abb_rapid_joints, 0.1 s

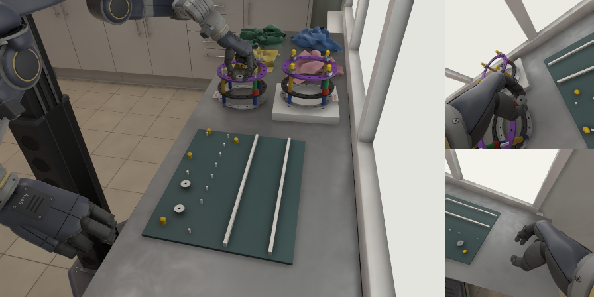R joints 92 58 -43 98 80 -99 1, 380 -451 231, 3 34 -94, 100 -9 0, 32, tips 15 23 125, 24 70 126, 7 70 125, -10 40 66, -21 39 60. L joints 61 76 -82 118 48 -87 63, 470 227 169, 0 0 -100, -98 -18 0, 18, tips 15 -30 124, 24 -62 125, 6 -64 125, -10 -43 56, -22 -41 51. Torso joints 664. Base. Camera 675 -721 641, -22 76 -62, 97 24 -4
T_ROB_R: MoveAbsJ [92.0,57.8,-43.4,97.8,79.8,-99.0,1.2], vmax, fine, tool0;
T_ROB_R: g_MoveTo 31.8;
T_ROB_R: Set_thumb [15.1,23.5,124.5];
T_ROB_R: Set_index [24.1,70.1,125.6];
T_ROB_R: Set_middle [6.7,70.4,125.2];
T_ROB_R: Set_ring [-9.8,40.4,65.7];
T_ROB_R: Set_little [-21.1,38.7,59.6];
T_ROB_L: MoveAbsJ [60.8,76.0,-82.3,118.2,47.8,-86.5,62.7], vmax, fine, tool0;
T_ROB_L: g_MoveTo 18.3;
T_ROB_L: Set_thumb [14.8,-29.6,124.1];
T_ROB_L: Set_index [23.8,-62.0,125.3];
T_ROB_L: Set_middle [5.7,-63.7,125.1];
T_ROB_L: Set_ring [-10.0,-43.2,55.7];
T_ROB_L: Set_little [-21.8,-41.4,51.2];
Set_torso [664.2];
Set_base [0.0,0.0,0.0];

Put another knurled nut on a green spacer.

T_ROB_R: g_MoveTo 31.9;
T_ROB_R: Set_thumb [15.2,23.3,124.5];
T_ROB_R: Set_index [24.2,70.9,125.6];
T_ROB_R: Set_middle [6.7,70.3,125.1];
T_ROB_R: Set_ring [-9.8,40.5,65.2];
T_ROB_R: Set_little [-20.8,38.7,59.6];
T_ROB_L: MoveAbsJ [66.0,77.5,-79.6,113.5,51.6,-82.9,54.3], vmax, fine, tool0;
T_ROB_L: g_MoveTo 3.4;
T_ROB_L: Set_thumb [15.9,-40.9,120.9];
T_ROB_L: Set_index [23.0,-57.1,123.8];
T_ROB_L: Set_middle [6.0,-58.7,123.2];
T_ROB_L: Set_ring [-10.3,-42.7,55.8];
T_ROB_L: Set_little [-21.0,-40.6,52.0];
